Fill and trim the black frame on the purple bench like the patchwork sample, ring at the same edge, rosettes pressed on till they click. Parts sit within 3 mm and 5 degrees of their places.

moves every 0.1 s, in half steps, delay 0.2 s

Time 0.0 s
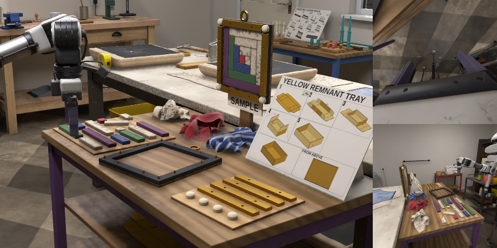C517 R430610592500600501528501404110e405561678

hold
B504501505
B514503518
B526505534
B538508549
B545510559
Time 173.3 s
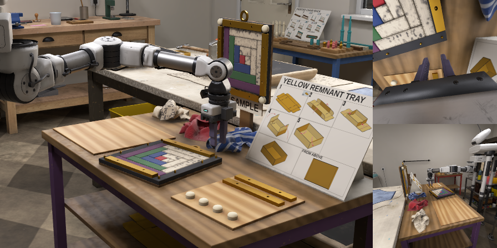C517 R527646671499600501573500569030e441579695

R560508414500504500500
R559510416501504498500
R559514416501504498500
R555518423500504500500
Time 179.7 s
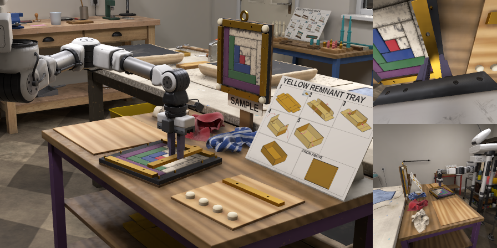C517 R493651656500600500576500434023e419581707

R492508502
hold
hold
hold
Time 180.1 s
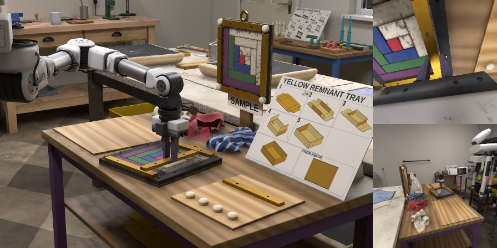C517 R488654658500600500572500431023e415582709

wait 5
R506500501
R514500503
R524502506
R529502509
R531504510502500501500
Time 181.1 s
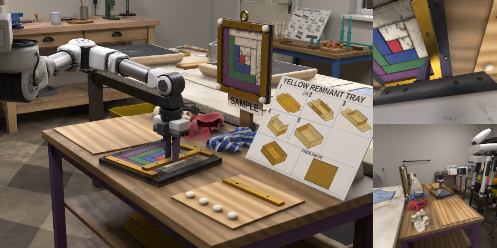C517 R489654658500600500573500431023e416582709

R532504508
R530504507
R528504506
R524506506501500498500
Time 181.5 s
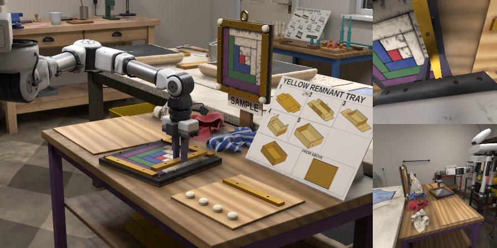C517 R497655660500600501573501431023e421583707

R520506506
R512508504
R506510501
R502508501
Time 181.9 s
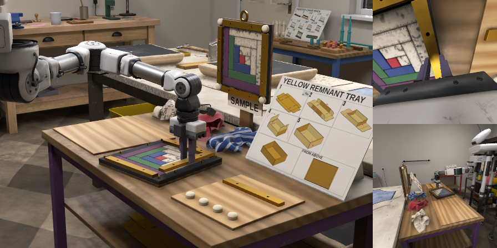C517 R501656661500600501572500431023e424584705

R500506500
R500506500
R500506500
R500506500
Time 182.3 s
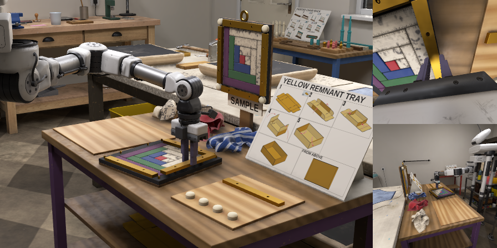C517 R503658662500600501573500431023e425585705

R500508500
R500508500
R500508500
hold
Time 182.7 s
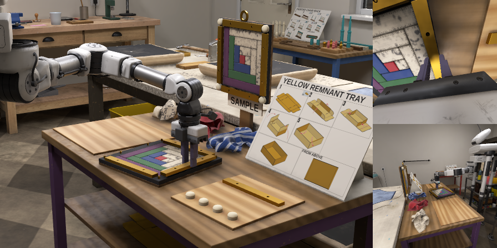C517 R503659662500600501573500431023e425586705

hold
R500502500500500500510
R500502500500500500507
hold
hold
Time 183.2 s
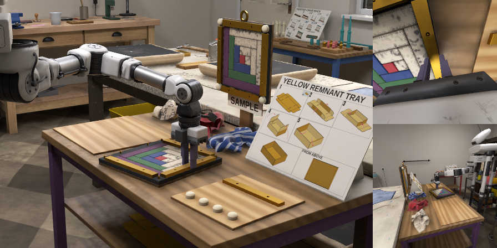C517 R503660662501600501573500431023e425586705

hold
hold
R500492500
R501482498
R506470494500496500500
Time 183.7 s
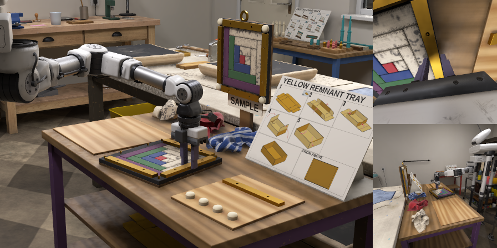C517 R503661662501600501573500431030e425586705

R513462489500492500500
R526460477500484500500
R533466468499474502500
R538476464499468502500
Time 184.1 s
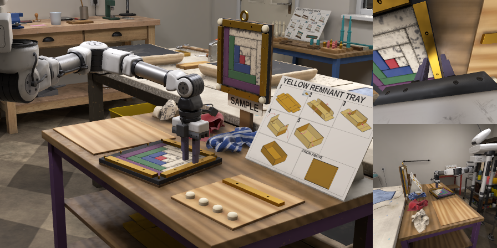C517 R504656661501600501574500433030e426583704

R540482464500464500500e544500474
R540488464500464500500
R537492465500464500500
R533494468500464500500
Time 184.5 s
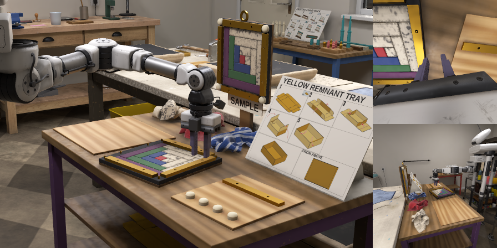C517 R512649653500600501588501452030e435581699

R532496470500464500500
R534498471500464500500
R535498469500464500500
R532500470500464500500
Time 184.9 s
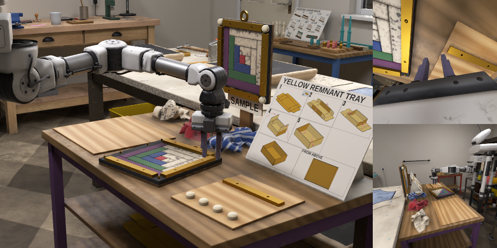C517 R519647647500600501597501475030e444581693

R532500470498464499500
R532502470498464499500
R532502470501464498500
R533504468501464498500
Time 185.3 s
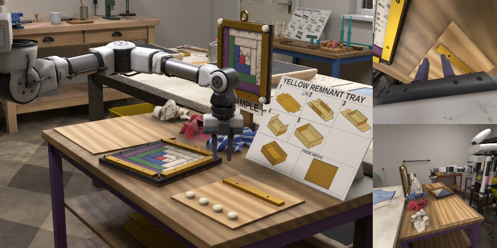C517 R527647639499600500600501506030e451581686

R536506467500464500500
R536508467500464500500
R537510465500466500500
R540512464500468500500
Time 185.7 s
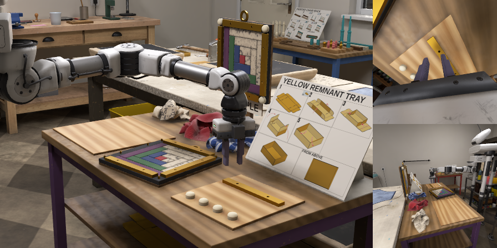C517 R535648632500600500594500533030e458582679

R538514464500470500500
R533516468501474498500
R529516475501480498500
R521516482
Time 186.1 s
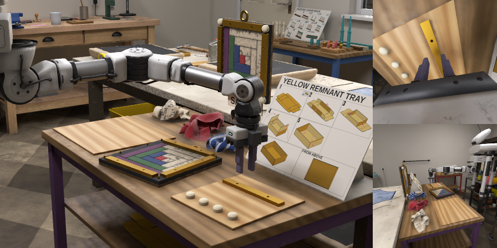C517 R543650624499600500583501555030e465584668

R513514489500496500500
hold
hold
hold
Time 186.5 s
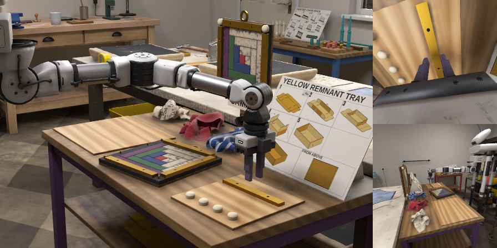C517 R548653620500600500578500563030e469586661

hold
hold
R497506501
R496512503
R495522504501500498500
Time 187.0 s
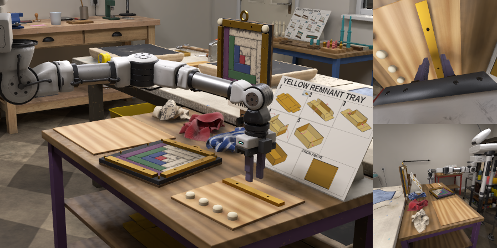C517 R548653620500600500577500563030e469586661

R495530504503500499500
R496532503
R497530501
R500522500
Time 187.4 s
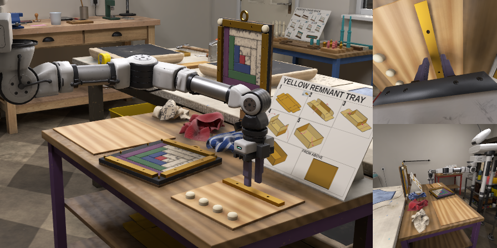C517 R547657621500600501577499563030e468588662

R500512500
R500504500
R500502500
R500500500500500500470
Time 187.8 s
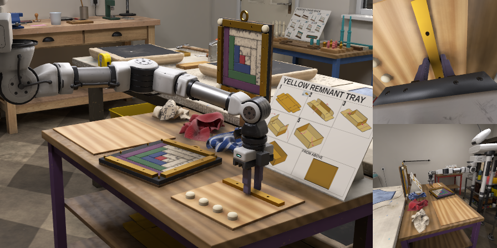C517 R547663621500600501577499563030e468591662

hold
hold
hold
hold
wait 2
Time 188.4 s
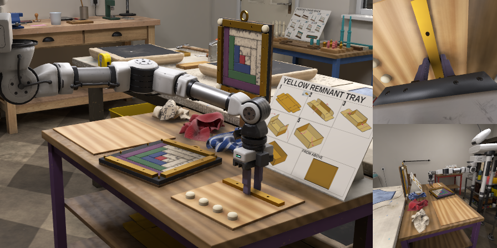C517 R547663621500600501577499563025e468591662

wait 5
R500492500
R499482502
R494470506
R485460515500502500500
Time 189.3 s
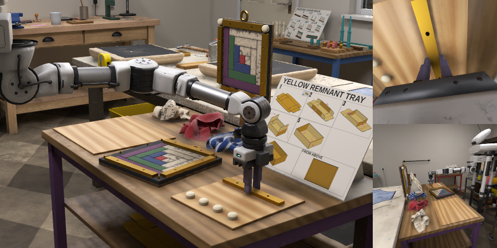C517 R547662621500600501577499563023e468590662

R467458532500508500500
R448462550498516499500
R435470563497526501500
R426476569499532502500
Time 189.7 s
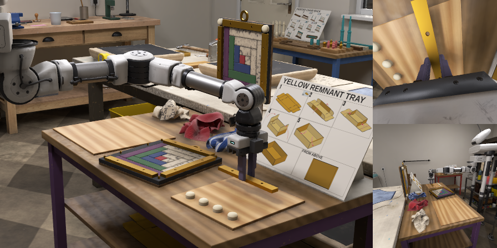C517 R542654626501600502580498560023e465586668

R425482568499534502500
R428486566500536500500
R434490564500538500500
R436494561499538502500
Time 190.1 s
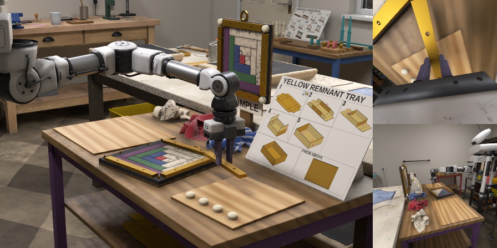C517 R528649639501600501591499542023e451581686

R437496559499536502500
R439498558502536501500
R442498557502536501500
R443500556499536502500
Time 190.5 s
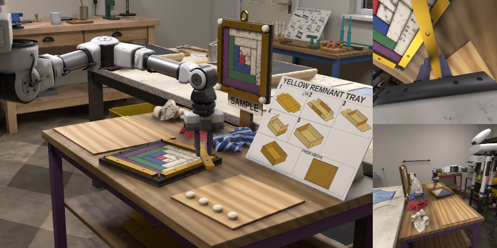C517 R513648652501600500599499515023e436579699

R440500556499536502500e427504534
R440502556500536500500e428504529
R440502556500536500500e424506527
R439502558500536500500
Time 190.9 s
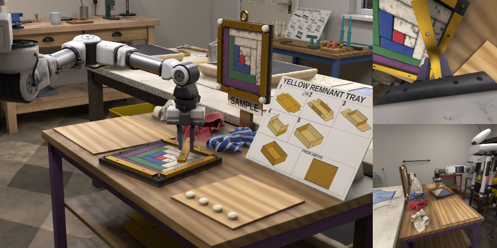C517 R498648666501600500599499484023e421579707

R436506561502536501500
R435508563502536501500
R430510567500536500500
R426512569500536500500
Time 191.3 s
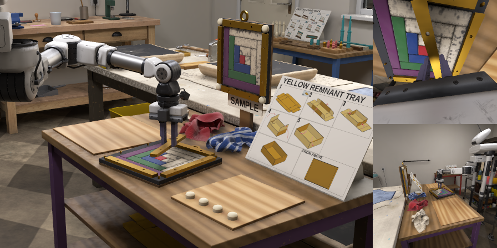C517 R485649679501600500591500458023e403580712

R430516567502532501500
R437518562501526503500
R448518549499518502500
R460518537500512500500
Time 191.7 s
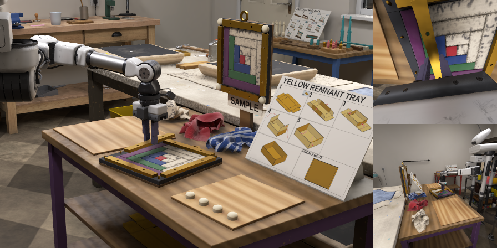C517 R471651692501600500579500438023e384580713

R473514524
R486510513
R494506506
hold
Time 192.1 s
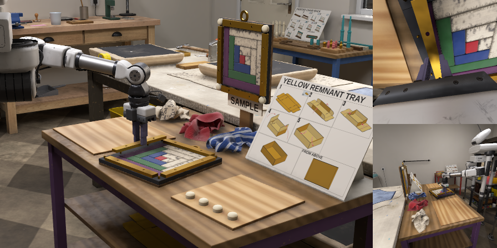C517 R462655701500600500572500431023e373582712

hold
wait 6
R495500504
R492500507
R486500509
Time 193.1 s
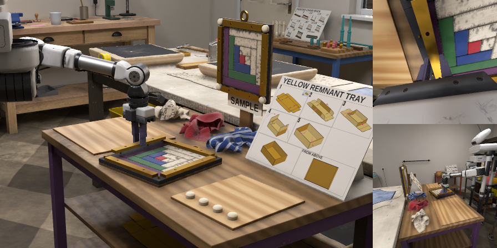C517 R461656701500600500572500431023e373582712

R485502510502500501500
R484504512
R487504511
R492506507
